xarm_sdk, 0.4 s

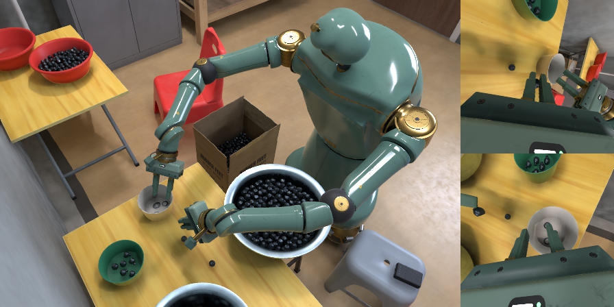R 802 -172 613, 45 32 -83, 58 -82 0, 36. L 806 -28 628, 29 -65 -70, -7 -75 66, 9. Camera 1017 454 1580, -40 -50 -77, -79 61 2
right.set_servo_cartesian([801.5, -171.8, 612.6, -180.0, -33.6, 35.2])
right.set_gripper_position(277)
left.set_servo_cartesian([806.1, -28.2, 627.8, 137.0, -15.4, 8.6])
left.set_gripper_position(67)

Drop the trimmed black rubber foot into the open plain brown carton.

right.set_servo_cartesian([773.3, -93.6, 617.3, -167.2, -41.6, 33.7])
left.set_servo_cartesian([805.5, -28.3, 626.9, 137.0, -15.4, 8.6])
left.set_gripper_position(1)
